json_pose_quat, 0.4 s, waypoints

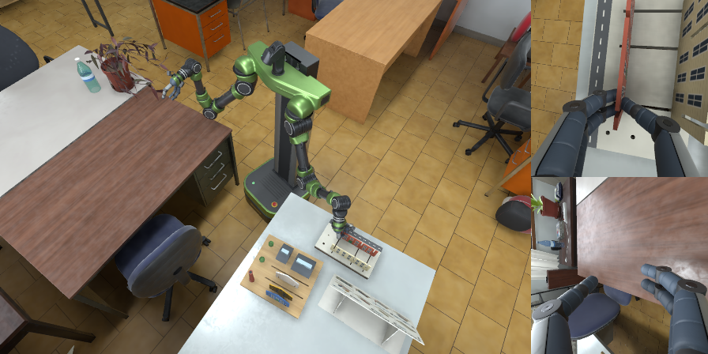R 483 -470 1157, 70 -9 -71, -69 -32 -65, 59, tips 0 -39 145, 12 38 146, -12 38 146. L 189 743 829, -25 31 -92, 94 29 -16, 0, tips 0 8 144, 12 -7 146, -12 -6 146. Base. Camera 926 970 2386, -35 -42 -84, -76 65 -1
{"right": {"position": [0.483, -0.470, 1.157], "rotation": [0.190, -0.741, 0.551, -0.334], "gripper": 0.059, "thumb": [0.000, -0.039, 0.145], "index": [0.012, 0.038, 0.146], "middle": [-0.012, 0.038, 0.146]}, "left": {"position": [0.189, 0.743, 0.829], "rotation": [0.195, -0.595, -0.778, -0.048], "gripper": 0.000, "thumb": [0.000, 0.008, 0.144], "index": [0.012, -0.007, 0.146], "middle": [-0.012, -0.006, 0.146]}, "base": [0.000, 0.000, 0.000]}

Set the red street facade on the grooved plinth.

{"right": {"position": [0.483, -0.469, 1.157], "gripper": 0.060}, "left": {"position": [0.189, 0.743, 0.828], "rotation": [0.197, -0.595, -0.778, -0.049], "gripper": 0.005, "thumb": [0.000, 0.012, 0.145], "index": [0.012, -0.012, 0.147], "middle": [-0.012, -0.011, 0.146]}}
